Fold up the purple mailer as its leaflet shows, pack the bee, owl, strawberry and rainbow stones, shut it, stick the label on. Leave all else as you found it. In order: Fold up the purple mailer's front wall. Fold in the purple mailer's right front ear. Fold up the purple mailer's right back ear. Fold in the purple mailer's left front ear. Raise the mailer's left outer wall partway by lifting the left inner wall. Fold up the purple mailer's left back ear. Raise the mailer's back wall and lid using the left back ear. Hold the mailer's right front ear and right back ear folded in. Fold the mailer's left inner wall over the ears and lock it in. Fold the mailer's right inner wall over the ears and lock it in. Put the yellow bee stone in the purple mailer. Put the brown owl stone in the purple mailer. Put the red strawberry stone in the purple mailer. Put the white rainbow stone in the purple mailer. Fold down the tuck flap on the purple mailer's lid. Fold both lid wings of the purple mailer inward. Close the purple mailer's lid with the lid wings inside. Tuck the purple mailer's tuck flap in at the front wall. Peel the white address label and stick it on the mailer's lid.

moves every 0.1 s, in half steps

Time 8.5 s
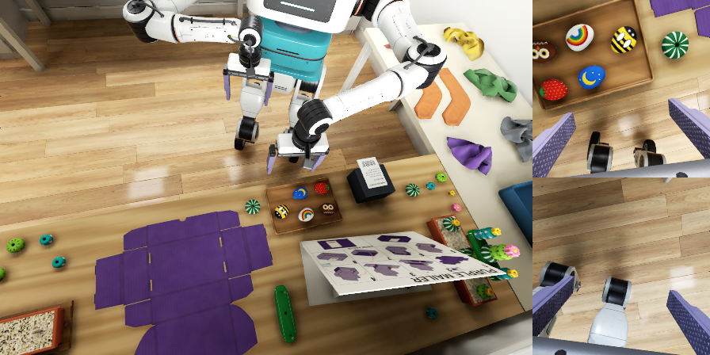C565 R500677407500600500401500513128e428618417 L533672334500600500400500493128e603595370

B500500418
B500500418
B500500418
B500500420
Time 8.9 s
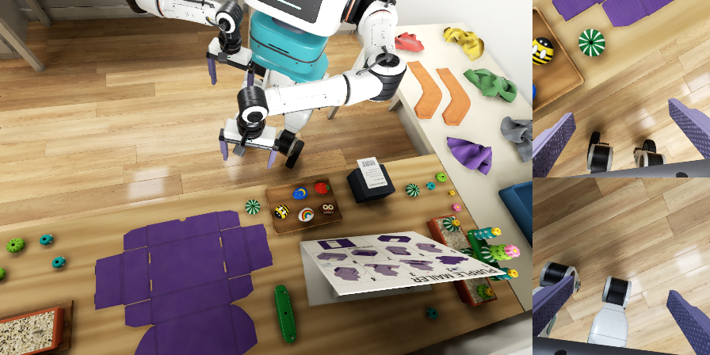C565 R485677419500600500407500538128e418618447 L499672341500600500402500518128e576595358

B500500422
B500500425
B500500429
B500500434
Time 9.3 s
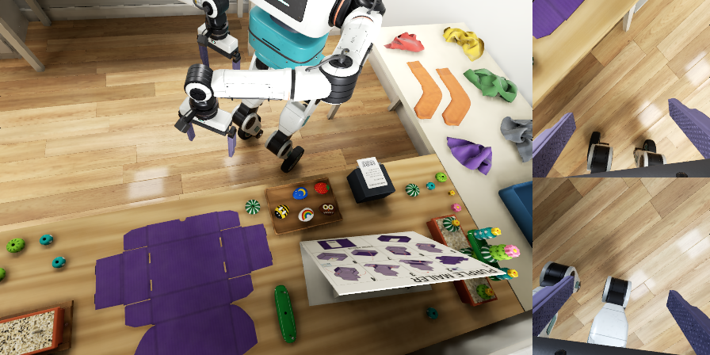C565 R475677433500600500418500557128e416618477 L471672354500600500408500540128e549595353

B500500439
B500500445
B500500452
B500500459
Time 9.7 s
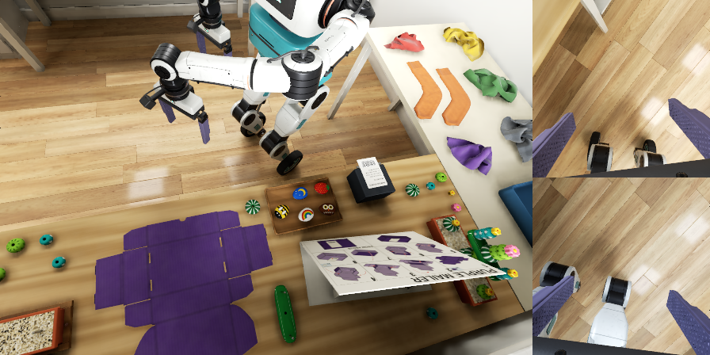C565 R470677445500600500428500570128e419618498 L453672367500600500416500554128e529595354

L502500499 B500500467
B500500475
L502500499 B500500483
R500500497 L502500499 B500500491
